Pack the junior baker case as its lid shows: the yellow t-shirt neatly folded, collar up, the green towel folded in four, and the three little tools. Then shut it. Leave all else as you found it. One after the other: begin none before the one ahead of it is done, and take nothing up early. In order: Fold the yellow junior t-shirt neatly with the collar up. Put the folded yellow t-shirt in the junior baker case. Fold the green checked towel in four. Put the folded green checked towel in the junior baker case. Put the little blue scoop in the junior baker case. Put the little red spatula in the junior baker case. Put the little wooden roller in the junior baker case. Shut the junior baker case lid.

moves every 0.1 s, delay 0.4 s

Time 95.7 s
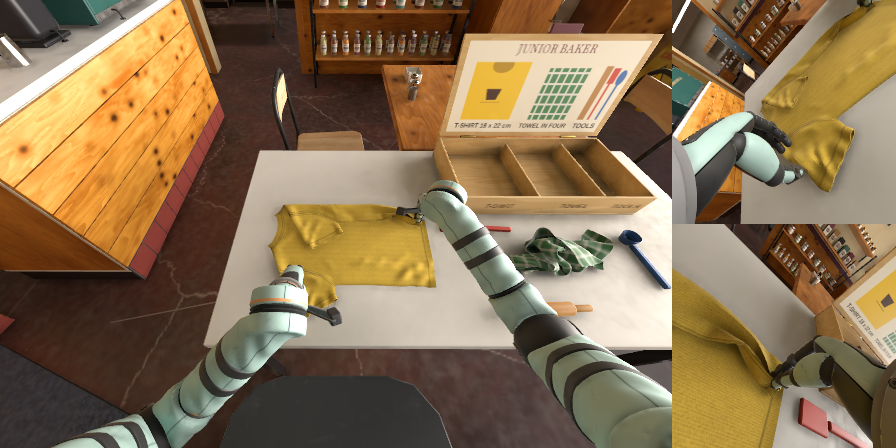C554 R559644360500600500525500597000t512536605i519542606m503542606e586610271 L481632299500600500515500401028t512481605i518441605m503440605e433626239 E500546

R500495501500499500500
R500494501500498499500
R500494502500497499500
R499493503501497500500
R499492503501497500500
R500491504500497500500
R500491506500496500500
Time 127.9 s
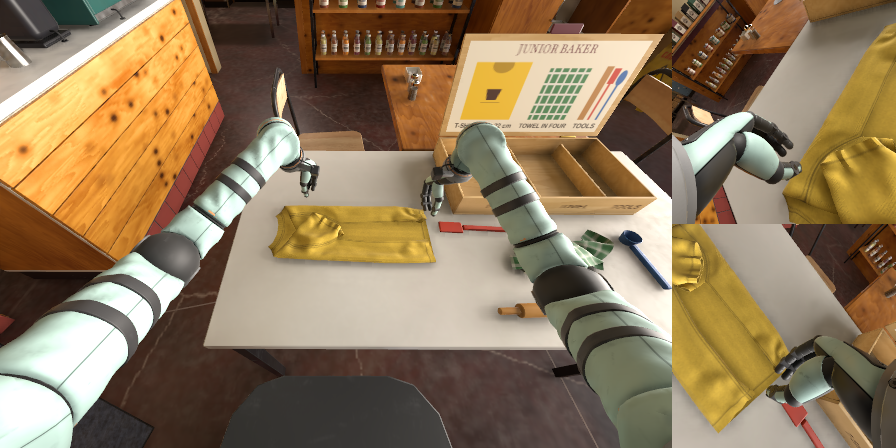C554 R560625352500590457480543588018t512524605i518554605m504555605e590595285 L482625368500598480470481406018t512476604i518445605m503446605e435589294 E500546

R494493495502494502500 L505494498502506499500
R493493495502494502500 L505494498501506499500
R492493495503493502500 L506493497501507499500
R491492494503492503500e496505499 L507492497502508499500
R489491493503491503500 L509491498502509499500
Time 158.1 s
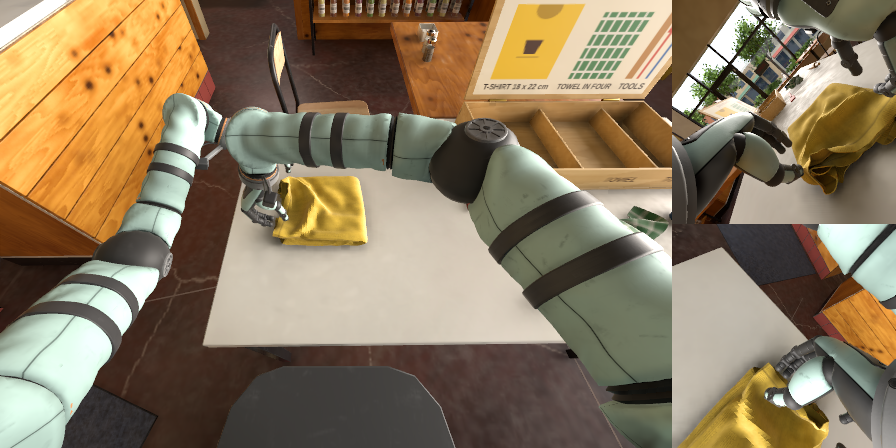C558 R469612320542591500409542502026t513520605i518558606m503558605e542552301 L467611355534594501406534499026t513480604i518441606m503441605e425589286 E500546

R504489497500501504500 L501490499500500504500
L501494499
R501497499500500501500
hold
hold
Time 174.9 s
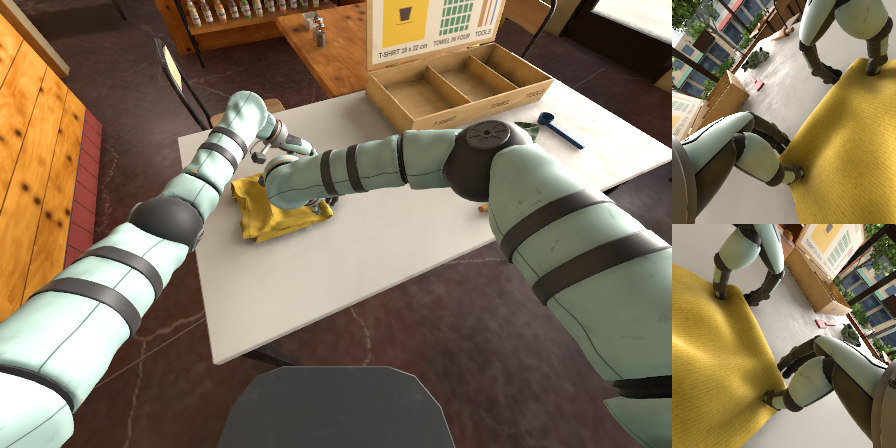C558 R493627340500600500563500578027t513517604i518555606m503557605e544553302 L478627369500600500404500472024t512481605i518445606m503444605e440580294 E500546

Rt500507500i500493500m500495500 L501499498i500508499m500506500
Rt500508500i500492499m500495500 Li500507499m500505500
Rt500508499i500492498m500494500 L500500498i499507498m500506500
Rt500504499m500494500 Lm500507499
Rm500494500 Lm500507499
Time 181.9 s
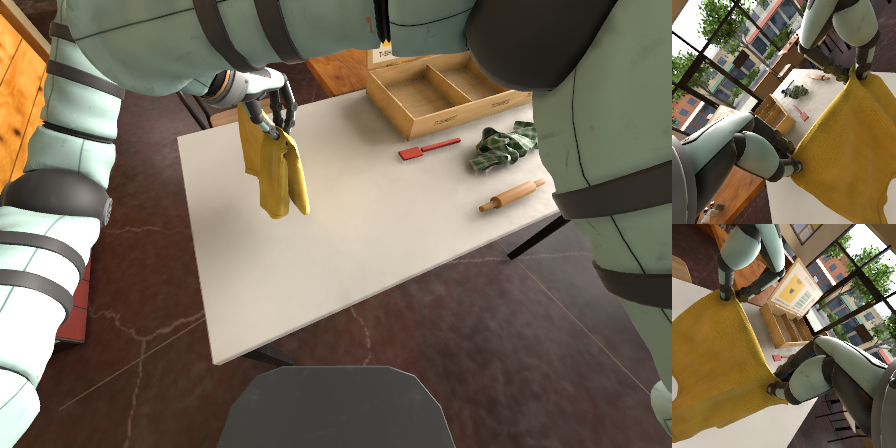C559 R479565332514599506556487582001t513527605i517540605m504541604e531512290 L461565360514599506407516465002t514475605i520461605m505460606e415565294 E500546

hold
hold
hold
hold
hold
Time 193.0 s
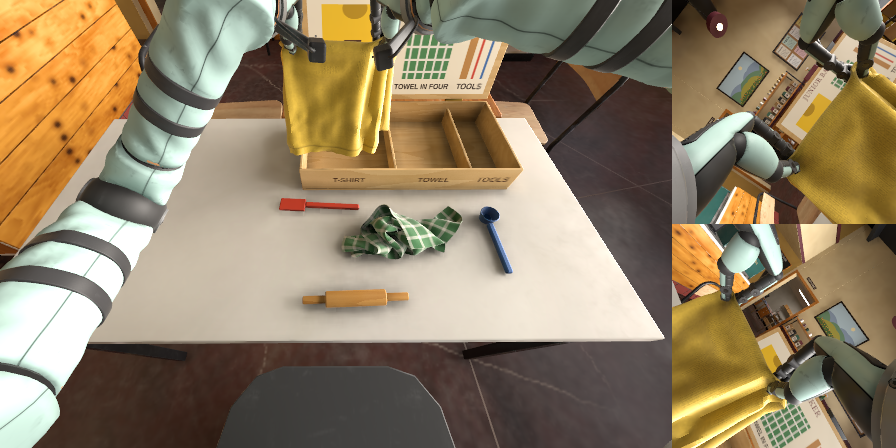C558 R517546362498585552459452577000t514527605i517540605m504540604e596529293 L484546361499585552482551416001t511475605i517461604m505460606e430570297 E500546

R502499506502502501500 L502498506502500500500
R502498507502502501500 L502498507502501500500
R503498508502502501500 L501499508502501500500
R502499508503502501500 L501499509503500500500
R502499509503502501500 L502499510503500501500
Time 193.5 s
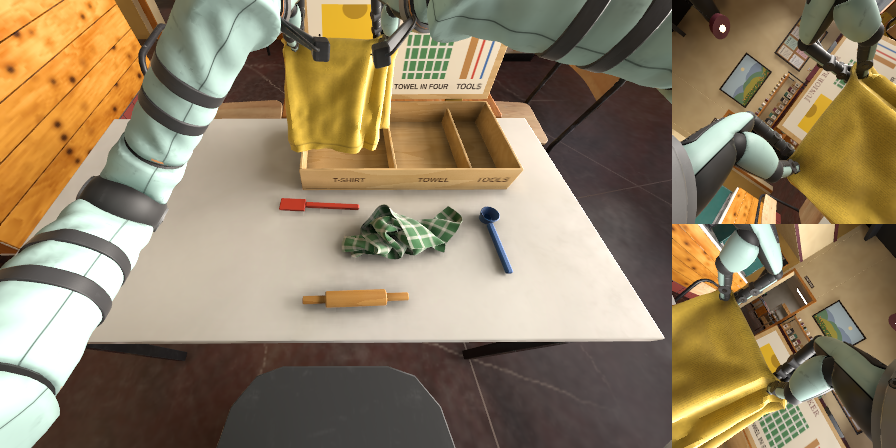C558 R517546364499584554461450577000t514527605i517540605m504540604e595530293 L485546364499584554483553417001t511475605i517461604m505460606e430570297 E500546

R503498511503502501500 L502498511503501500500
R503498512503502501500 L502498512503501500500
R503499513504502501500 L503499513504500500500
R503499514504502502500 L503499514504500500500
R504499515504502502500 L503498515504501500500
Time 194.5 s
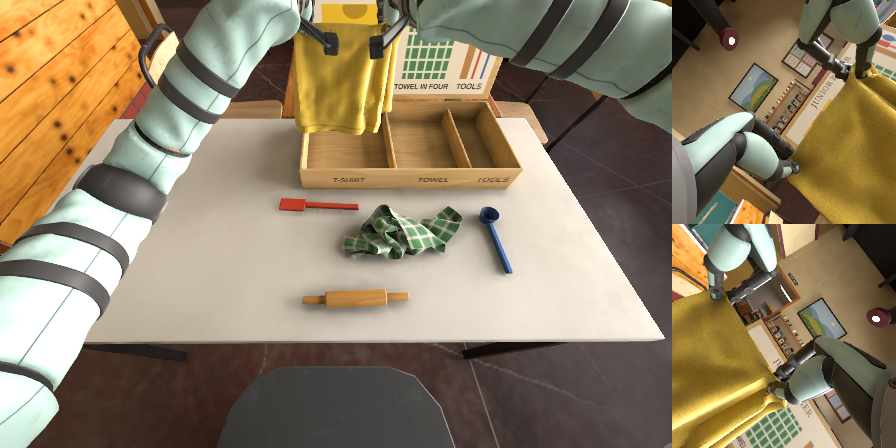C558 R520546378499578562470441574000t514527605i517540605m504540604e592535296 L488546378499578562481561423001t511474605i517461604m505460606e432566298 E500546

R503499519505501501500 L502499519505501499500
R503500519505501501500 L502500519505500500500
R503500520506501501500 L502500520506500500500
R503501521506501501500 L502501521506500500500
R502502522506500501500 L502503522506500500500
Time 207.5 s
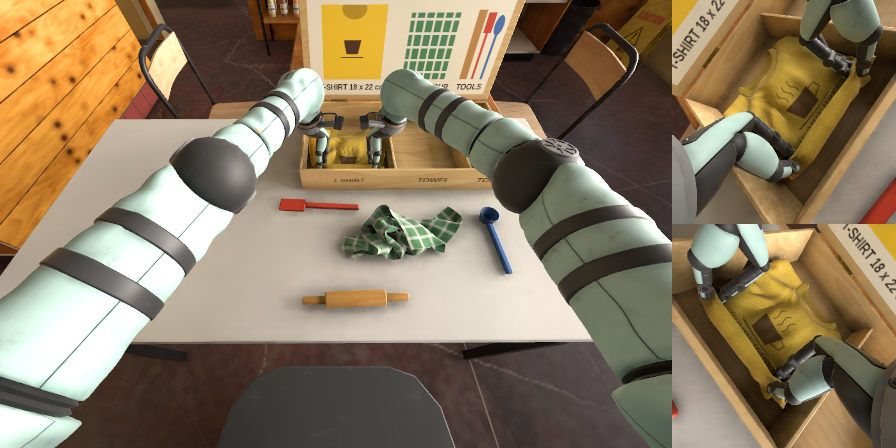C558 R524621369500590456478542588000t514527605i517540605m504540604e563560302 L491621369500590457480458412001t511475605i518462604m505461606e466557298 E500546

R501492495502500500500 L498493494502500499500
R500492496503500500500 L499492494503500500500
R501493497 L498492495
R501493496502500500500 L498492495502500500500
R500492495503500500500 L499493495503500500500
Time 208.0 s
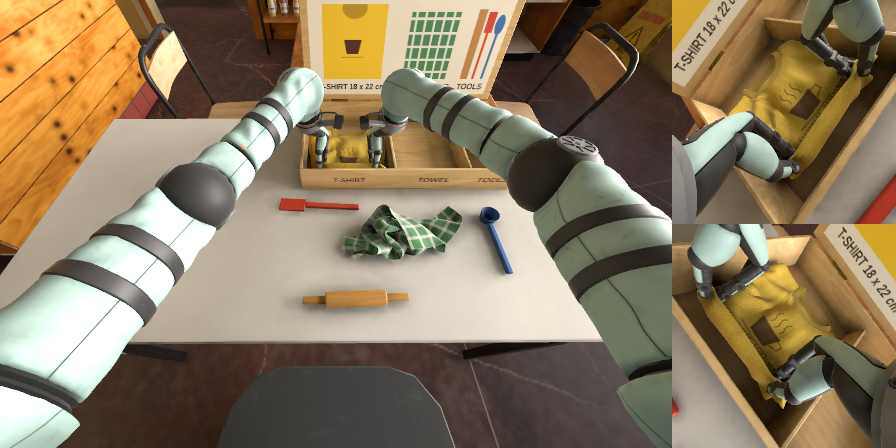C558 R524619368501592460478539589000t514527605i517540605m504540604e568559302 L491619368500591459481460410001t511475605i518462604m505461606e456567298 E500546

R500493495503500500500 L499493495503500500500
R500493496502500500500e504495500 L498493495502500500500
R500493496502500501500e504495500 L498493494502500500500
R501493495502500500500 L499493494502500500500
R501493495502500500500 L499493494502500500500
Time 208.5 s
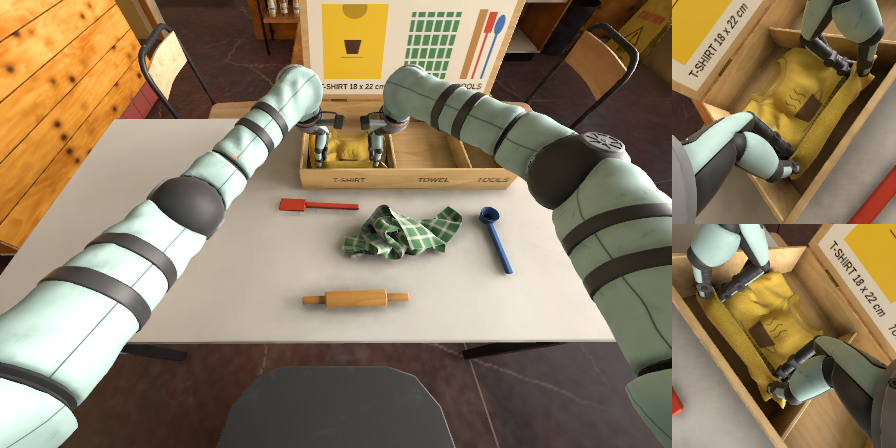C558 R524616367501594465478534591000t514527605i517540605m504540604e573558302 L491616367500593464481465408001t511475605i518462604m505461606e450572297 E500546

R500494495502500500500 L499494495502500500500
R500494495502500500500 L498495495502500500500
R500495496502500500500 L498496496
L499497497501500500500
L499497498
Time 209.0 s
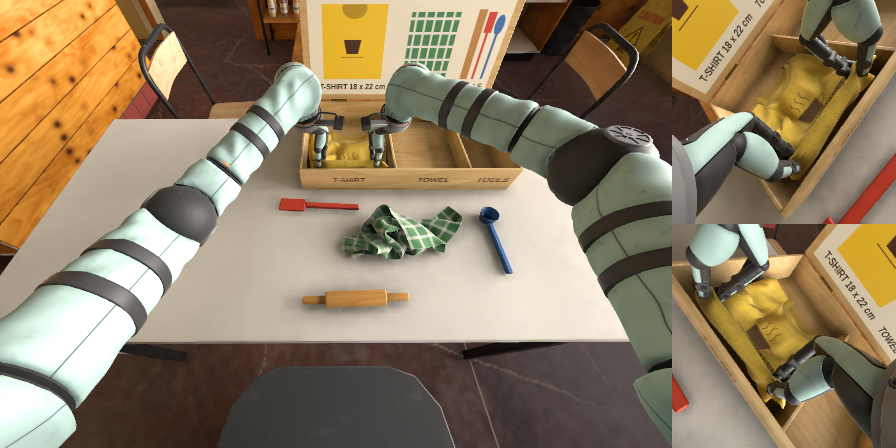C558 R524614366501595469478531593000t514527605i517540605m504540604e577555301 L491613365500595468481469407001t511475605i518462604m505461606e446576296 E500546

hold
hold
hold
hold
R501496500502500500500 L499496500502501499500
R501494502504500501500 L500494502505501499500
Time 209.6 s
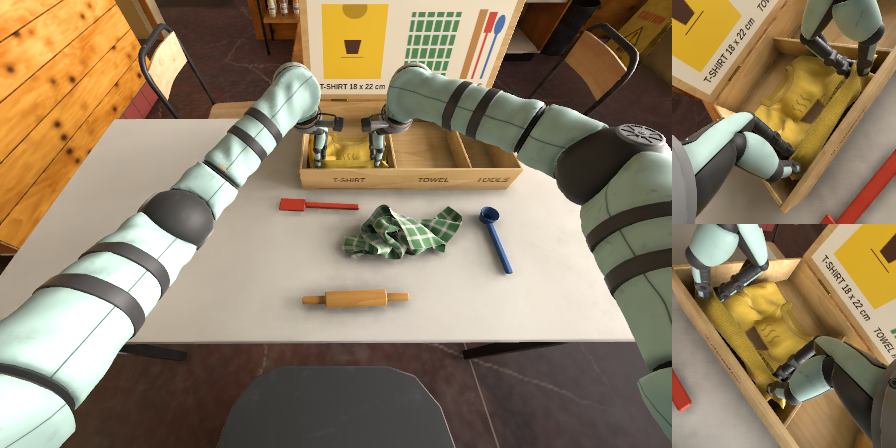C558 R524613365501596471478529593000t514527605i517540605m504540604e579554301 L491613364500595470481470406001t511475605i518462604m505461606e444577295 E500546

R500493502505500501500 L500492503506500500500
R500493502505500500500 L499492503505500500500
R500492503506500500500 L499492503506500500500
R500491504507500500500 L498492503507500500500
R501491504507500500500 L499491503507500499500
R501490505507500500500 L499491504507500499500
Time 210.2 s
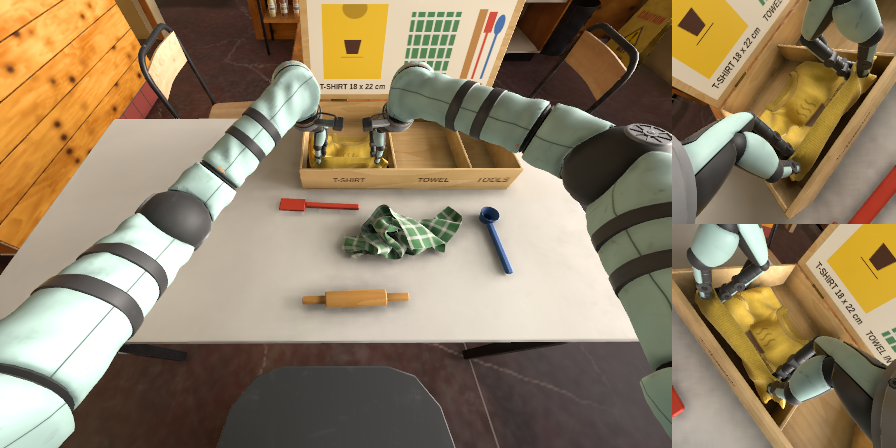C558 R524611366500597476478523595000t514527605i517540605m504540604e581554300 L491611366500597476480477405001t511475605i518462604m505461606e443578295 E500546

R500489506508500499500 L499490505508500500500
R500489506509500499500 L499489506509500500500
R500488507510500500500 L499487507510500500500
R501486508511500500500 L499486507511500500500
R500485508511500500500 L499486508511500500500
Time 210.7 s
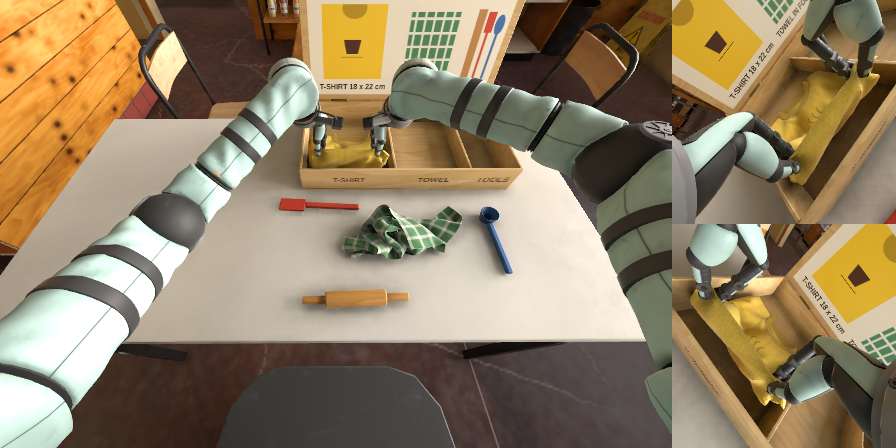C558 R524607369500599489478511597000t514527605i517540605m504540604e583553300 L491607369501599489480489403001t511475605i518462604m505460606e441579295 E500546

R500485509511500500500 L499485510511500500500
R501484511512500500500 L499483511512500500500
R501482512513500500500 L499482511513500500500
R501480513513500500500 L500481512513500500500
R500479513513500500500 L500479513512501500500
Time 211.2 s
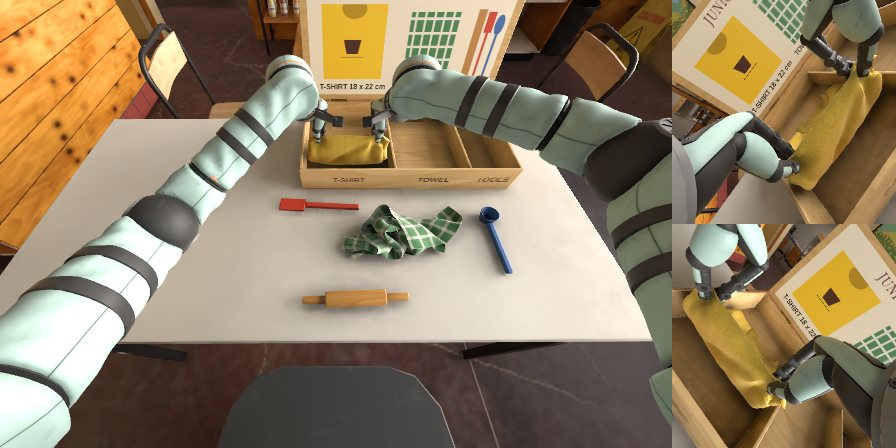C558 R524601375500600508478492597000t514527605i517540605m504540604e585551299 L491601375500600508481508402001t511475605i518462604m505460606e438579294 E500546

R500478513512500500500 L499478514512501500500
R500478514512500500500 L499478514513500500500
R500477515513500500500 L499478514513500500500
R500477515513500500500e494498502 L499477515512500499500
R500478515512500499500 L499478515512500499500
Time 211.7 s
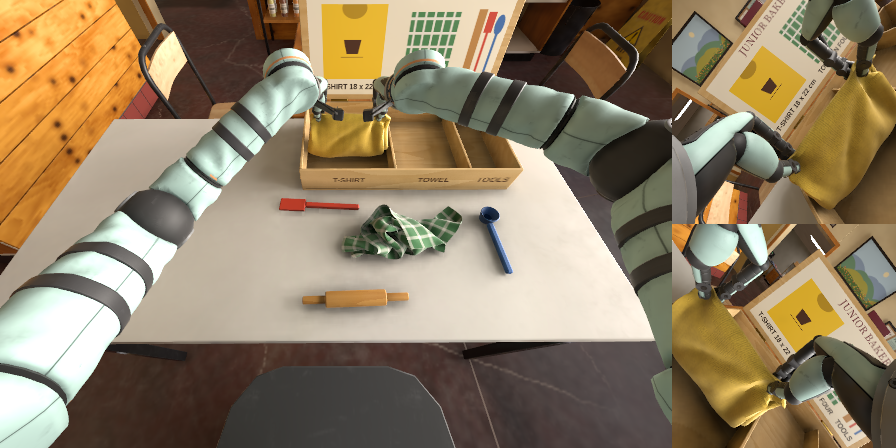C558 R524591383500595530478470593000t514527605i517540605m504540604e586551299 L491591383500595530480529407001t511475605i518462604m505460606e437577295 E500546

R501480515512500500500 L499480515512500500500
R501482516511500500500 L499481515512500500500
R500483516511500500500 L499482515511500500500
R500485515511500500500 L499486515511500500500
R500487514511500500500 L499487514511500500500
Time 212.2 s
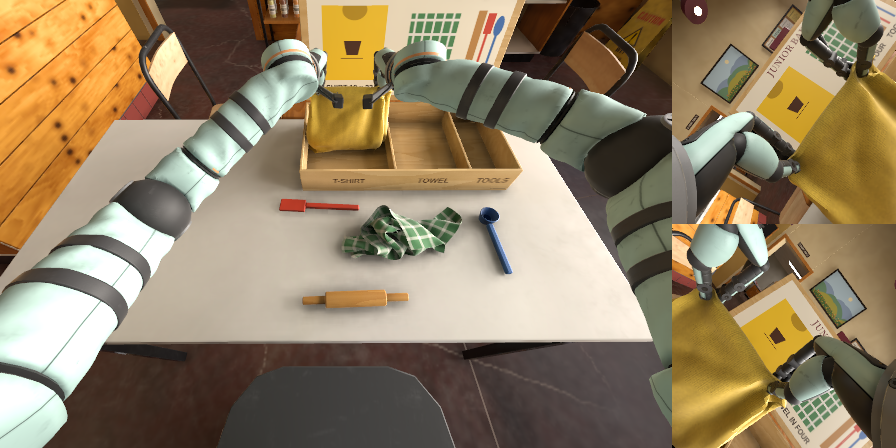C558 R524580393500586551478451584000t514527605i517541605m504540604e585550300 L491580393501586550480550415001t511474605i518462604m505460606e437573297 E500546

R501489514510500500500 L499489514510500500500t503481494
R501491513510500500500 L500491514509500500500
R501492513510500500500 L500492513509500500500
R501493513509501500500 L499493513509500500500
R501494512508501500500 L499494512508500499500
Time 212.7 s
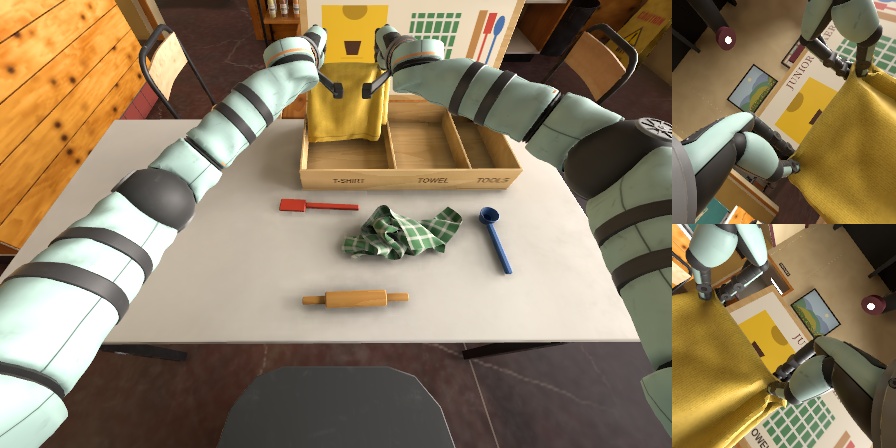C558 R524572402499575566478435573000t514528605i517541605m504540604e581552301 L490572402500575566480565427001t511474604i518462604m505460606e440570298 E500546

R501496511507500500500 L500495509507500500500
R501497509505500500500 L500497507506500500500
R501499506504500500500 L499498506504500500500
R500502505503500500500 L499502505503499500500
R501506504502500500500 L499506503
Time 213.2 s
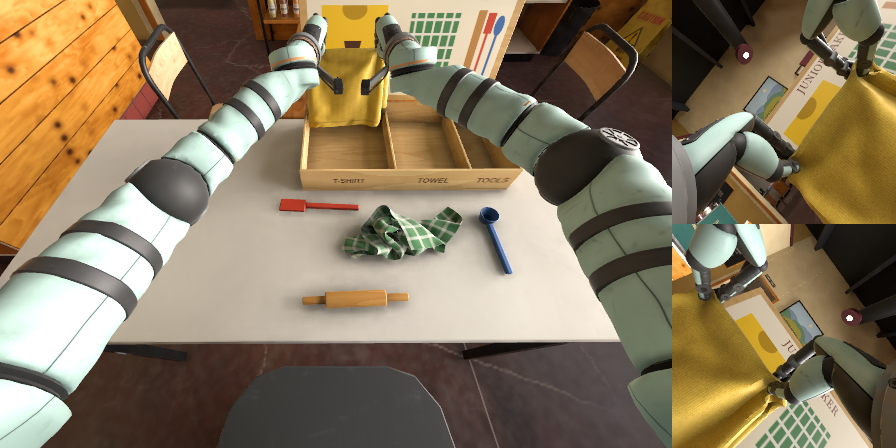C558 R524569411499564577478425562000t514528605i517541605m504540604e574556302 L491569411501564577481576437001t511474605i518462604m505460606e446566299 E500546

R500508503502500500500 L499508502502500500500
R500509502 L498509501
R500505500501501499500 L499505498
hold
R500497497501500500500
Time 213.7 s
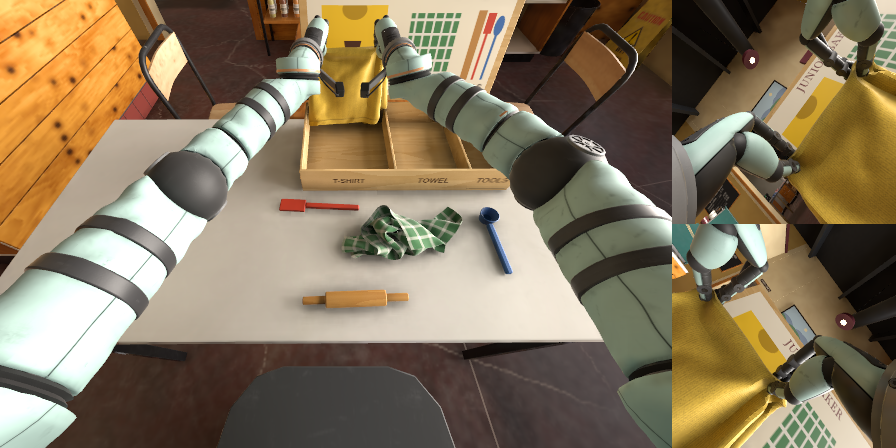C558 R524572415499559581478421558000t514528605i517541605m504540604e568559302 L491572415500559581481579442001t511474605i518462604m505460606e454563299 E500546

hold
hold
hold
hold
hold
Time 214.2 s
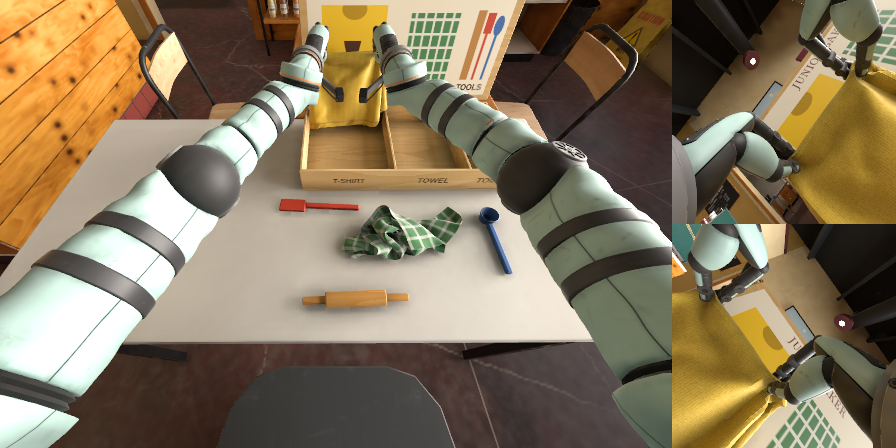C558 R524574416500558581478421557000t514528605i517541605m504540604e565561302 L491574417500558581481580443001t511474605i518462604m505460606e459560299 E500546

hold
hold
R501501496499500500500 L498501493
R501505495 L497504491499500501500
R500507494499500500500 L497505491
R500506494498500500500e501501500 L498506492499500500500
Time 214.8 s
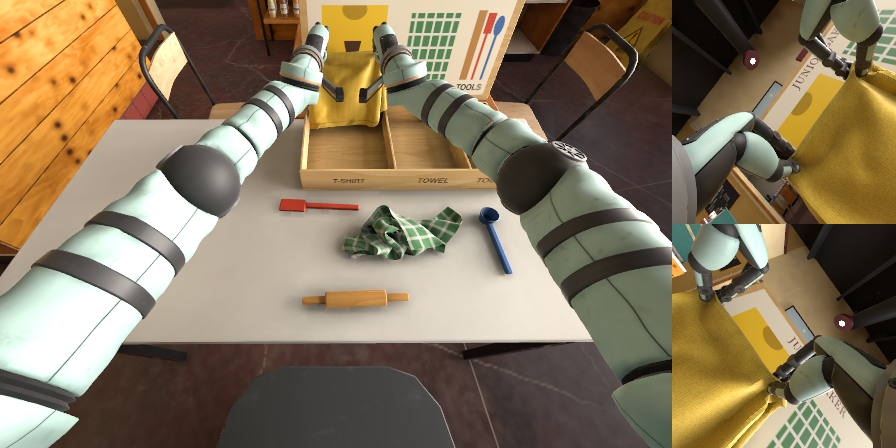C558 R524574416500558581478421557000t514528605i517541605m504540604e565561302 L491574417500558581481580443001t511474605i518462604m505460606e459560299 E500546

R500506493498500500500e502500500 L498507491498500500500
R500507492498500500500 L498507490498500500500
R500508491497500500500 L498508489497500500500
R501509489497500500500 L498509488497500500500
R500510487496500500500 L498509487497501500500
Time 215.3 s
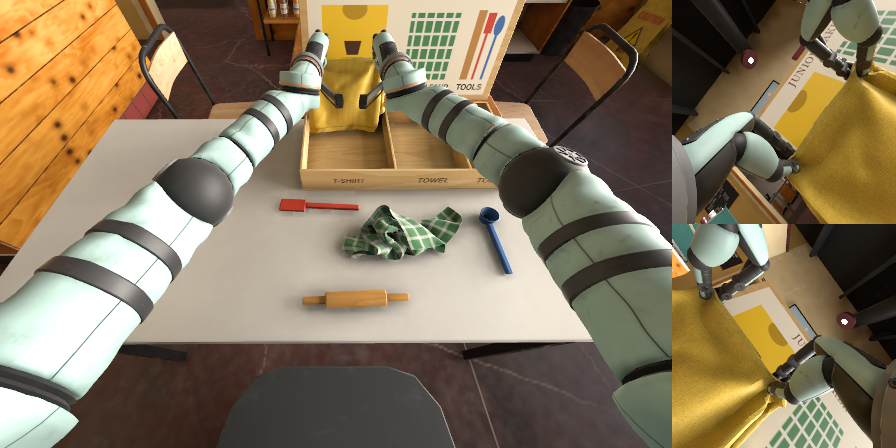C558 R524578415499560580478422558000t514528605i517541605m504540604e567562302 L491578415500560580480579441001t511474605i518462604m505460606e455566298 E500546

R500510487496500500500 L498510486496501500500
R500511486495500500500 L499511485494500500500e490507498
R500512485494500499500 L499512485494500500500e490506498
R501511485493500500500 L499512485493500500500
R500512484492500500500 L498513484492500500500
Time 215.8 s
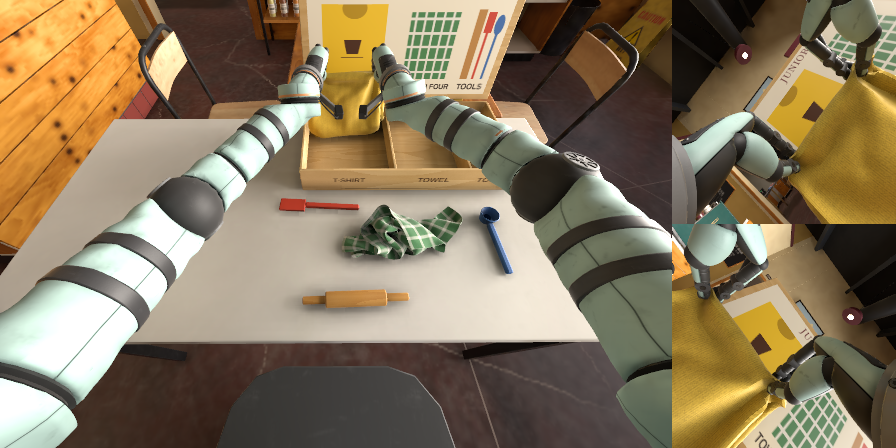C558 R524584410499565576478425563000t514528605i517541605m504540604e571564301 L491583410500564577480575437001t511474605i518462604m505460606e449573297 E500546

R501513484491500500500 L498512484491500500500
R500514483490500500500 L499513483490500500500
R500513483490500500500e506494500 L499513483490500501500
R500512484489500500500 L499513483490500501500
R501512484488500500500 L499512484489500500500
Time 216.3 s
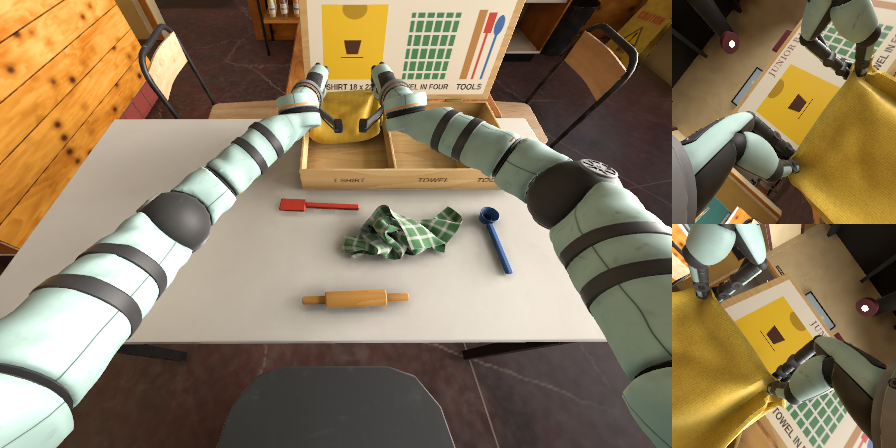C558 R524591403500573568478433571000t514528605i517541605m504540604e577566299 L491591402500573568480567428001t511474605i518462604m505461606e443579295 E500546

R500512484488499500500 L498512484488500500500
R500511485488499500500 L499512485488500500500
R501511486488500499500 L499511486488500500500
R500510487489500499500 L499510487488500500500
R500509487489500500500 L499509487489500500500
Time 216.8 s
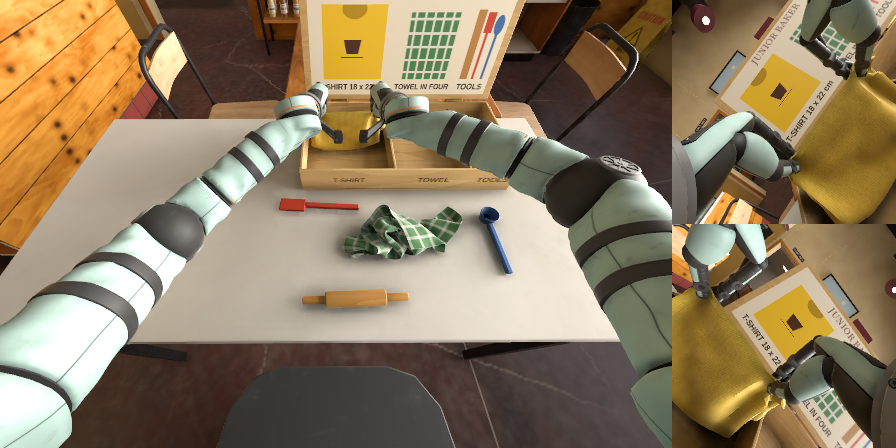C558 R524600394500585553478448583000t514528605i517540605m504540604e582563298 L491600393500585553480552417001t511474605i518462604m505461606e439582293 E500546

R500509488488500500500 L499509488489500501500
R500508489489500500500 L499508489489500501500
R500507490490500500500 L499507490490500500500
R500506491491500500500 L499506491490500500500
R500505492491500500500 L499505492491500500500
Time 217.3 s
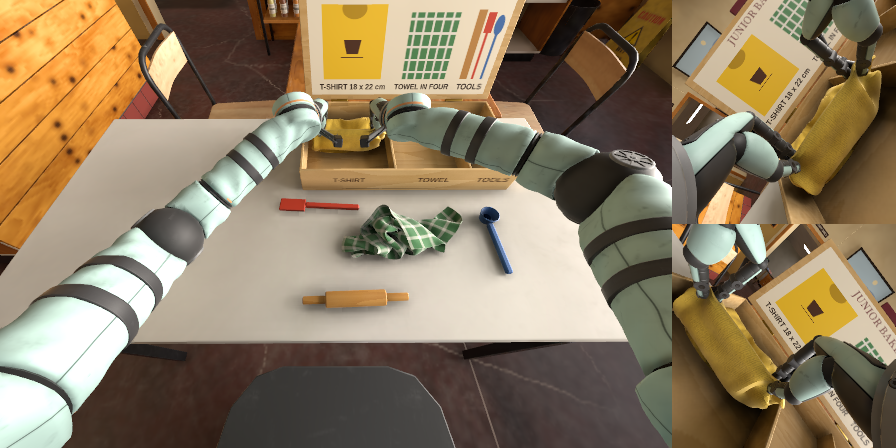C558 R524607386500594534478467592000t514527605i517540605m504540604e583561299 L491607386500594534481534408001t511475605i518462604m505461606e439584292 E500546

R500504493492500500500 L499504492492501500500
R500503493493500500500 L499504493493501500500
R500503493493500500500 L499503494494500500500
R500503495494500500500 L499502495494500500500
R501502495495500499500 L499502495494500501500
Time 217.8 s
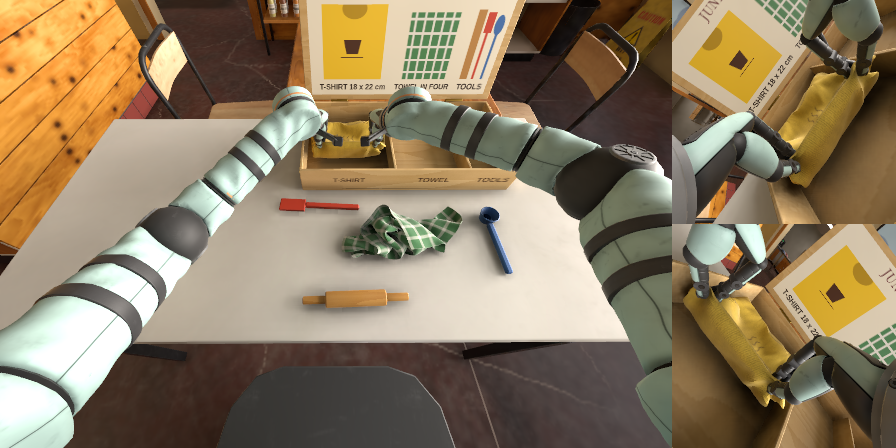C558 R524612381499599516478484596000t514527605i517540605m504540604e582560299 L490612381500599516481516403000t511475605i518462604m505461605e441583292 E500546

R501501495495500499500 L499502495495500501500
R500501496495500500500 L499501495496500500500
R500500497 L499500497497500500500
L499499498
hold
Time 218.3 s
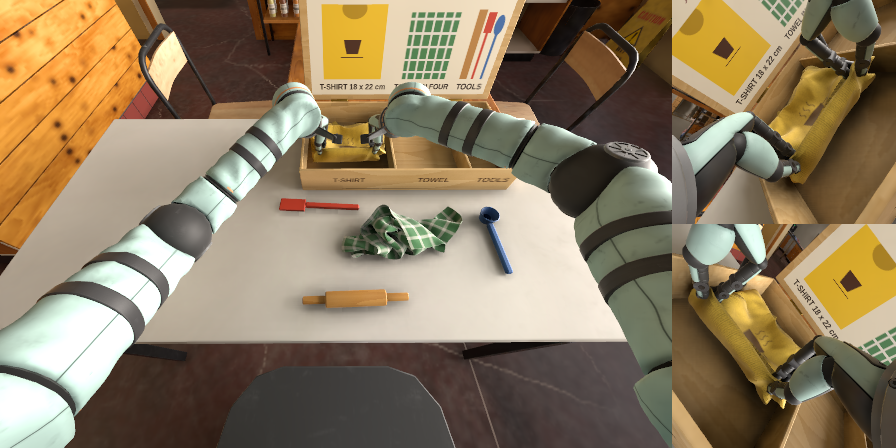C558 R524615378500600504478496597000t514527605i517540605m504540604e581559300 L491615378500600504480504402000t511475605i518462604m505461605e443582293 E500546

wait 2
R500499498 L500499498
R500500496499500500500 L500500497499500500500
R500501495498500499500 L500501496498499500500
R500501495497500499500 L500501496497500500500
R500501495497499500500e496498502 L500501495497500500500
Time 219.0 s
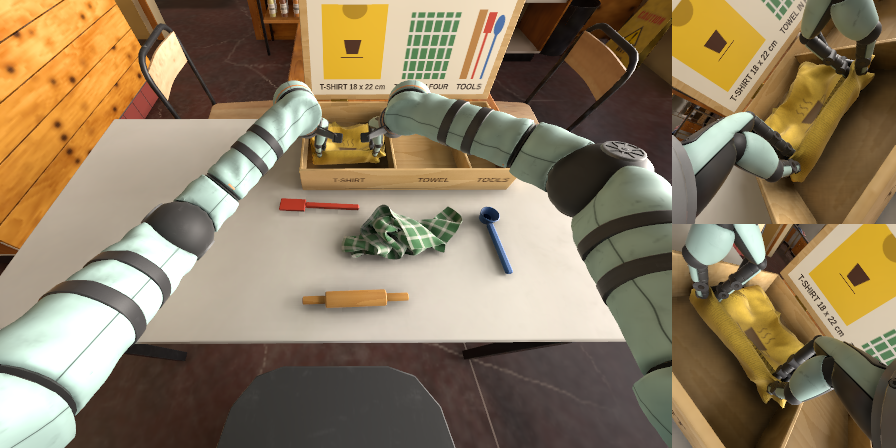C558 R524615377500600500478500598000t514527605i517540605m504540604e580559300 L490615377500600500480500402000t511475605i518462604m505461605e444581293 E500546

R500501494497499500500 L499501494497500500500
R500501494496500500500 L499501494496500500500e501496502
R500501494496500500500 L499501494496500500500e501494503
R499501494496500500500 L499501494496500500500
R500501494496500500500 L499501494496500500500
